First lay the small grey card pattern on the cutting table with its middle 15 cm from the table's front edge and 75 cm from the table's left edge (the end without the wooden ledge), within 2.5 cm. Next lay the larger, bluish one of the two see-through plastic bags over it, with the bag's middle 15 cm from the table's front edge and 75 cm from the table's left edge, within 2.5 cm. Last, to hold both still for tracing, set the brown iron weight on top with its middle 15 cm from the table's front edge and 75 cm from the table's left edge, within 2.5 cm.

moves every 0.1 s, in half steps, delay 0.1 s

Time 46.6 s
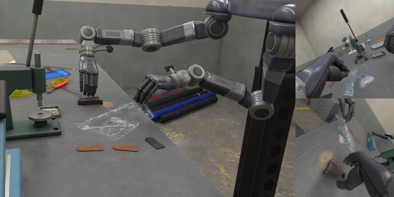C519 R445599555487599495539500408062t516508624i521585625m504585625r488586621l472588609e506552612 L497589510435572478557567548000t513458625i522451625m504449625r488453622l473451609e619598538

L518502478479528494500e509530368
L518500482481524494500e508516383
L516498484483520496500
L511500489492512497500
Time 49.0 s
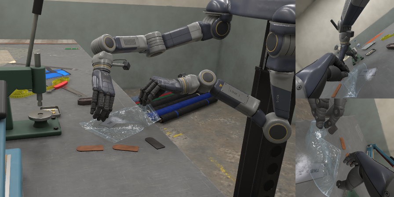C519 R464598490467594489550507414062t516508624i521585625m504585625r488586621l472588609e509551580 L501589505434572480569569521000t512458625i521451625m504449625r488453622l473451609e621606502

R504542500e509518493
R502530502
R502522504
R502516502
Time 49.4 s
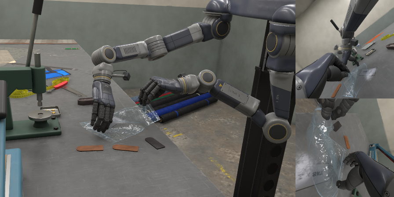C519 R464607490467594489550507414062t516508624i521585625m504585625r488586621l472588609e511555578 L501589505434572480569569521000t512458625i521451625m504449625r488453622l473451609e621606502

R502508502
hold
hold
Ri500501500
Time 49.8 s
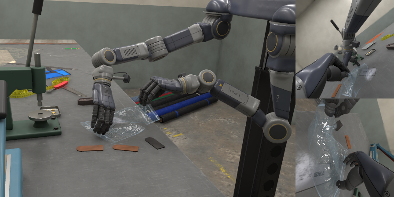C519 R464609490467594488550507414062t516508624i521584625m504585625r488586621l472588609e511556578 L501589505434572480569569521000t512458625i521451625m504449625r488453622l473451609e621606502

Ri500502500
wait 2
R498502500500502500500i501502500 L502500500498500502500
R494502501500504500500 L502502502
R488502501500508502500 L502502502498498504500
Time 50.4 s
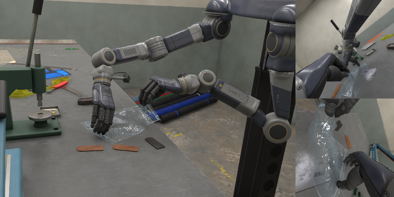C519 R464609490468594488550506413062t516508624i521585625m504585625r488586621l472588609e511556578 L501589505433572480569570521000t512458625i521451625m504449625r488453622l473451609e622606501

R482502502502510502500 L500502504499496506500
R476502502502514500500 L501504506497494506500
R472502503500516500500 L500504504497494508500
R470502503500516502500i500499500 L500504504497496508500
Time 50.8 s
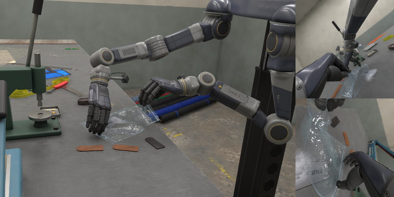C519 R460609490467594490543506410063t516508624i521587625m504585625r488586621l472588609e511554576 L501590506431569477565573522000t512458625i521451625m504449625r488453622l473451609e622605499

R472500503502516502500i500498500 L501504506497496508500e504500502
R476500502502516502500 L501504506497496508500
R480502502500512502500i499497500 L500502504499496506500
R484502502500508502500 L503500506498496504500
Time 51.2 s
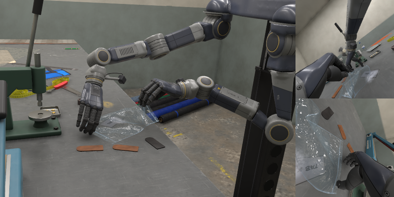C519 R454609490466594494533506406063t516508624i521586625m504585625r488586621l472588609e512552572 L500591506428564473560577522000t512458625i521451625m504449625r488453622l473451609e622605498

R488500501502506500500 L502500504
R496500502502504500500i500499501
L502500500500500502500
hold
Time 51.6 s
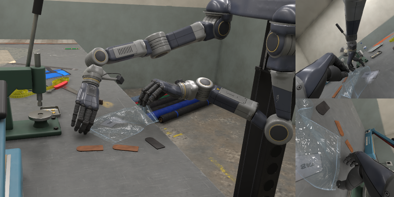C519 R451609490466594496528506404062t516508624i520585625m504585625r488586621l472588609e513550569 L500591507427562471558578523000t512458625i521451625m504449625r488453622l473451609e622605498

hold
Ri501500500
hold
L500500500
hold
Ri501501500 L500498500
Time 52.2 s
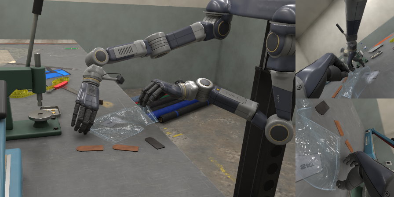C519 R451609490466594496528506404062t516508624i521584626m504585625r488586621l472588609e513550570 L500591507427562471557579523000t512458625i521451625m504449625r488453622l473451609e622605498

hold
hold
Ri500501499
R502492502t499492500i500511499m500509500r500509500l501506498
R502474502t499483500i500521499m500517500r500513500l500513495 L502500502
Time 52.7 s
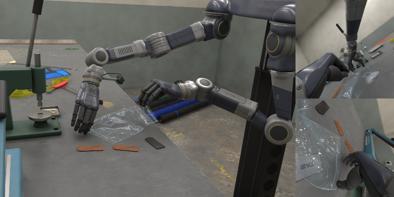C519 R451609490466594496528506404062t516508624i521585625m504585625r488586621l472588609e513550570 L500591507427562471557579523000t512458625i521451625m504449625r488453622l473451609e622605498

R510458503502500498500t500481498i500521498m500520500r500517500l500515493
R521456506503500494500i500510499r500511500
R533464507505500487500r500507500
R545476509508502483500r500504500
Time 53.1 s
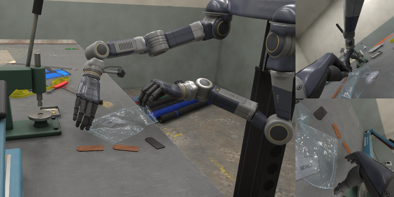C519 R453602490468595498528507404096t515489623i521606624m504605626r488603622l473601604e511548572 L500591507427562471557579523000t512458625i521451625m504449625r488453622l473451609e622605498

R551486511510502479500
R555490510510500477500e496490500
R553496509508500479500
R547506509508500481500
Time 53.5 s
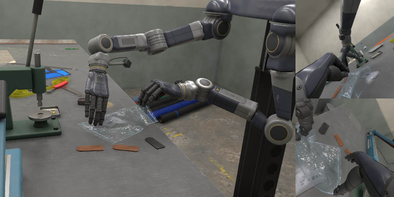C519 R464598492482598504529509405096t515488623i521606624m504606625r487607622l473601604e510547574 L500591507427562471557579523000t512458625i521451625m504449625r488453622l473451609e622605498

R535522509507500485500
R519532504
R506534501
R502528502
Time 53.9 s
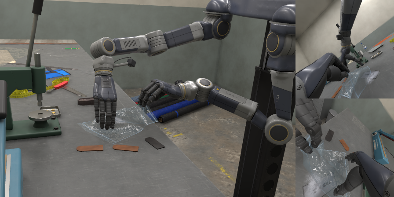C519 R472603493492599509530511405096t515488623i521606624m504607625r487607622l473602604e510550574 L500591507427562471557579523000t512458625i521451625m504449625r488453622l473451609e622605498

R502520502500500500500
R502516502
R504512500
hold
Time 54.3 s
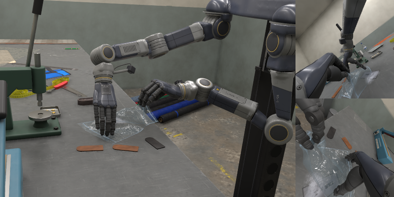C519 R471608494493599509529511405096t515488623i521606624m504607625r487607622l473602604e511552573 L500591507427562471557579523000t512458625i521451625m504449625r488453622l473451609e622605498

R502502502
hold
hold
hold
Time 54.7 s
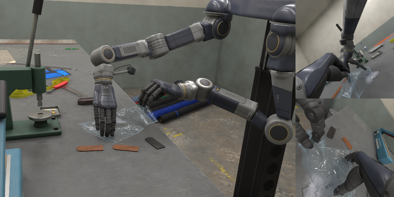C519 R472609493492599508529510405096t515488623i521606624m504606625r487607622l473602604e512552573 L500591507427562471557579523000t512458625i521451625m504449625r488453622l473451609e622605498

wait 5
Rm499501500
hold
Rm499502500
hold
Rm500502500
hold
hold
hold
hold
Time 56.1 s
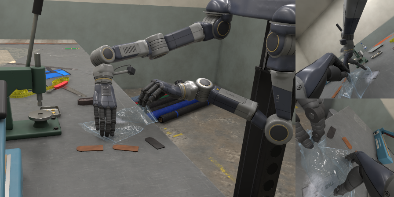C519 R471609493493599508529510405096t515488623i521606624m504606625r487607622l472603603e512552573 L500591507427562471557579523000t512458625i521451625m504449625r488453622l473451609e622605498

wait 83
Rm501502500
hold
hold
hold
Rm500501500
hold
hold
L505500514500490500500
L509500527500480500500
Rm499501500 L510500535500478500500e479502554
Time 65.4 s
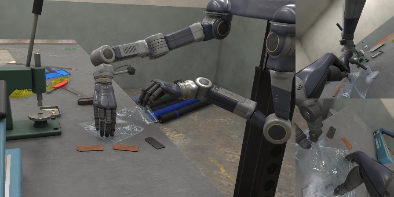C519 R471609493492599508529510405096t515488623i521606624m504606625r487607622l472603603e512552573 L501591509428562467556579526000t512458625i521451625m504449625r488453622l473451609e622605500

L510498535500476500500e475500553
L507496533500474500500
L508498535500476500500
L509500533500478500500
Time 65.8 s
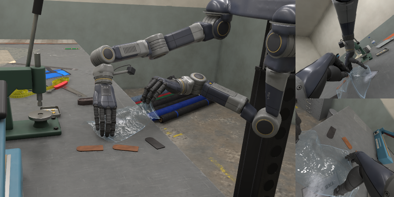C519 R472609493493599508529510405096t515488623i521606624m504607625r487607622l472603603e512552573 L503591515436562455550579536000t512458625i522451625m504449625r488453622l473451609e617605512

L509498529500482500500
R502502502 L506496519500490500500
L505498508
hold
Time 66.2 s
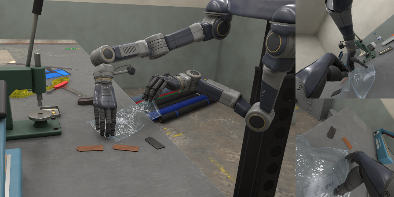C519 R472609494493599508530510405096t515488623i521606624m504606625r487607622l472603603e512552573 L504591520441561448546579541000t512457625i522450625m504448626r488453622l473451609e613604521

hold
hold
hold
hold
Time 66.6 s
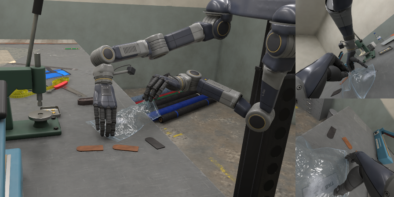C519 R472609493493599508530510405096t515488623i521606624m504606625r487607622l472603603e512552573 L504591520441562448546579541000t512457625i522450625m504448626r488453622l473451609e613604521

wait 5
Rm498501500
hold
hold
hold
hold
Rm499501501
hold
hold
Rm500502500
hold
hold
hold
hold
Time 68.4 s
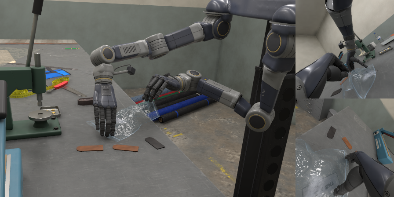C519 R472609493493599508530510405096t515488623i521606624m504607625r487607622l472603603e512552574 L504591520441562448546579541000t512457625i522450625m504448626r488453622l473451609e613604521

hold
hold
Rm500501499
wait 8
Rm499500501
hold
hold
hold
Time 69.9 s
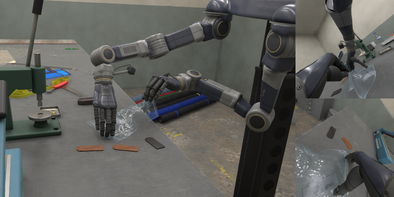C519 R472609493493599508530510405096t515488623i521606624m504606625r487607622l472603603e512552574 L504591520441562448546579541000t512457625i522450625m504448626r488453622l473451609e613604521

hold
hold
hold
hold
hold
hold
hold
hold
Rm500501500
hold
hold
hold
hold
hold
hold
hold
hold
hold
Rm499501500
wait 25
Rm500501499
hold
hold
hold
hold
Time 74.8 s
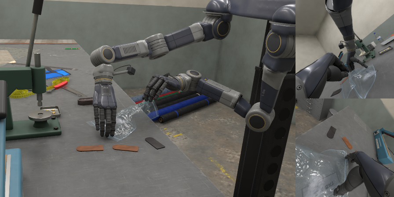C519 R472609493493599508529510405096t515488623i521606624m504607625r487607622l472603603e512552573 L504591520441562448546579541000t512457625i522450625m504448626r488453622l473451609e613604521

Rm500500501
hold
hold
hold
hold
hold
Rm499500501
hold
hold
hold
hold
hold
hold
hold
hold
hold
hold
hold
hold
Rm500501499
hold
hold
hold
hold
hold
Rm500500501
hold
hold
hold
hold
hold
hold
hold
hold
Rm499500500
hold
hold
hold
Rm499500501
hold
hold
hold
Rm500501500
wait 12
Rm499500499
hold
hold
hold
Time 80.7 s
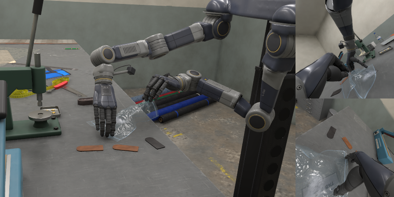C519 R472609493493599508530510405096t515488623i521606624m504606624r487607622l472603603e512552573 L504591520441562448546579541000t512457625i522450625m504448626r488453622l473451609e613604521

hold
Rm500500501
hold
L510500503500502500500
L525504508500504500500
L535508512500506500500e512508457
L542510516500508500500e511508449
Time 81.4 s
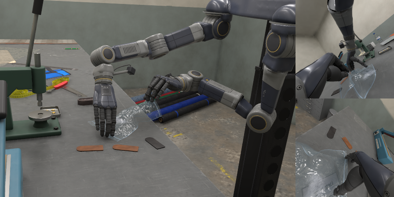C519 R472609493493599508530510405096t515488623i521606624m505606625r487607622l472603603e512552573 L506592521440562449547579540000t512457625i522450625m504448626r488453622l473451609e615604518

L543516512500508500500e513504452
Rm499501500 L539518512500508500500e514502458
L533520511500506500500e510502463
L529526509500506498500
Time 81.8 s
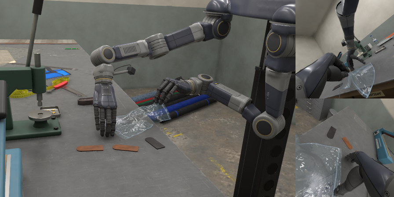C519 R472609493493599508530510405096t515488623i521606624m504606625r487607622l472603603e512552573 L515595524437561453549579537000t512457625i522450625m504448626r488453622l473451609e618606507

Rm499502500 L525528508500506498500
L521526508500506500500
Rm499502501 L519528506500506500500
L519528504500506500500
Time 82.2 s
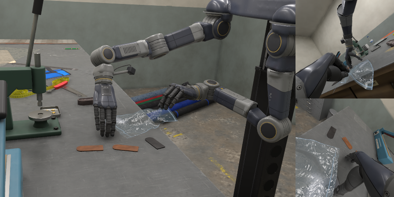C519 R472609493493599508530510405096t515488623i521606624m504606625r487607622l472603603e512552573 L520601526435562456551579535000t512457625i522451625m504448626r488453622l473451609e620606500

L517528506500504500500
Rm499502500 L517526504500504500500
L512518503
hold
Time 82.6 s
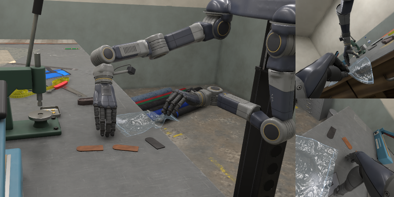C519 R472608493493599508530510405096t515488623i521606624m504606626r487607622l472603603e512552573 L524607527433561458552579533000t512457625i522451625m504448626r488453622l473451609e621605496

hold
hold
Rm499502499
hold
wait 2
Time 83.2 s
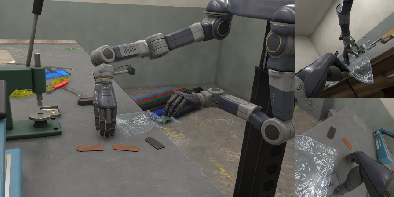C519 R472609493493599508530510405096t515488623i521606624m504607625r487607622l472603603e512552573 L524608527433561458552579532000t512457625i522451625m504448626r488453622l473451609e621605495

hold
Rm500501500
hold
hold
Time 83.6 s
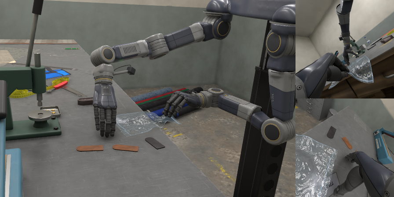C519 R472609493493599508530510405096t515488623i521606624m504607625r487607622l472603603e512552573 L524608527433561458552579533000t512457625i522451625m504448626r488453622l473451609e621605495

hold
Rm500500501
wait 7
Rm500499500
hold
hold
hold
hold
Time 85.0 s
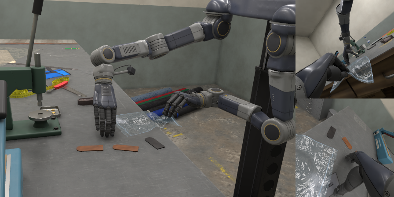C519 R472609493493599508529510405096t515488623i521606624m504607625r487607622l472603603e512552573 L524608527433561458552579533000t512457625i522451625m504448626r488453622l473451609e621605495

hold
hold
hold
hold
hold
hold
Rm501499500
hold
hold
hold
hold
hold
hold
Rm500499501
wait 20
Rm500498500
hold
hold
hold
hold
hold
hold
hold
Rm501499501
hold
hold
hold
hold
hold
hold
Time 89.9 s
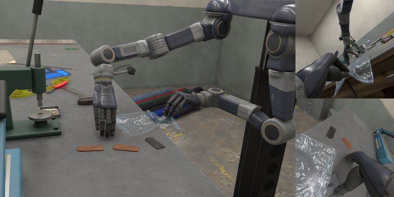C519 R472609493492599508529510405096t515488623i521606624m504607625r487607622l472603603e512552573 L524608527433561458552579533000t512457625i522451625m504448626r488453622l473451609e621605495

Rm500498501
hold
R506494503
R513476507
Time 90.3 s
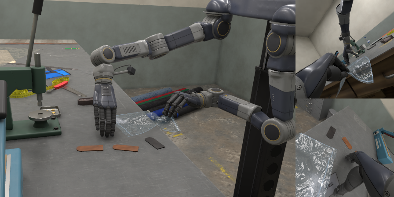C519 R472609493493599508529510405096t515488623i521606624m504606626r487607622l472603603e512552573 L524608527433561458552579533000t512457625i522451625m504448626r488453622l473451609e621605495

R524466516m500500499
R544472534m500501499e483514566
R561484550m500502499
R568490557 L502500502
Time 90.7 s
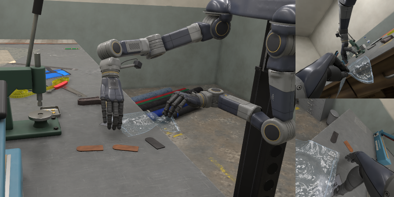C519 R479603498492599509529511405096t515488623i521606624m504605625r487607622l472603603e509554583 L524608527433562459552579533000t512457625i522451625m504448626r488453622l473451609e621605495

R564498552
R552510541
R537518526
R519522512e504510516
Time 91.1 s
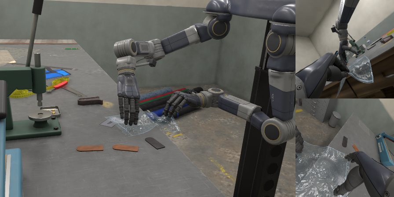C519 R491604509492599508529510405096t515488623i521606624m504606625r487607622l472603603e509562599 L524608527433561458552579532000t512457625i522451625m504448626r488453622l473451609e621605495

R506522503
R502518500
R502512500
R502506500
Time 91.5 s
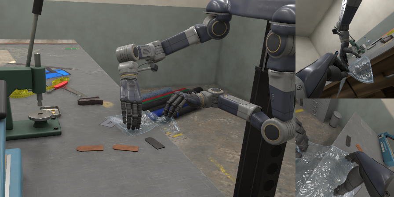C519 R492609510492599508529510405096t515488623i521606624m504606625r487607622l472603603e510564601 L524608527433561458552579532000t512457625i522451625m504448626r488453622l473451609e621605495

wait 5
Rm500501501
hold
hold
hold
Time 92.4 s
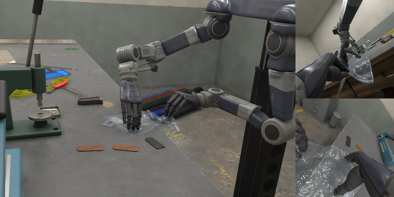C519 R492609510493599508530509405096t515488623i521606624m504606625r487607622l472603603e511564601 L524608527433561458552579532000t512457625i522451625m504448626r488453622l473451609e621605495

hold
hold
Rm499501500
hold
hold
hold
hold
Rm500502500
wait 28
R490504499 L492498497500502500500
R478504496 L479498494
R467504491 L469496493
R461502490 L461496492
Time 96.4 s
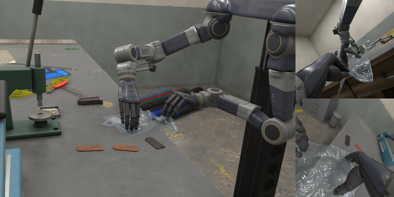C519 R490609509493599508530509405096t515488623i521606624m504608625r487607622l472603603e510564600 L522608527433562459553579532000t512457625i522451625m504448626r488453622l473451609e621605496

R457502492m499499500 L459496490500502500500
R457502492m499498500 L461496490
R457502490 L461498492
R455502491m499498500 L461498492500502500500
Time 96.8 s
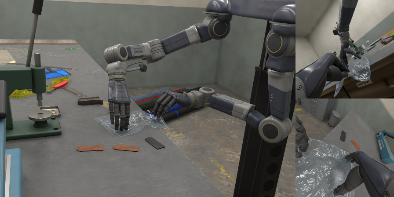C519 R481609507493599508530509405096t515488623i521606624m504608625r487607622l472603603e509561594 L513607525433562459553579532000t512457625i522451625m504448626r488453622l473451609e620606501

R457502490m499498501 L461500492
R457502490m499498501 L461500490500502502500
R457502490 L459498490
R457502492m499498501 L461498492500502500500
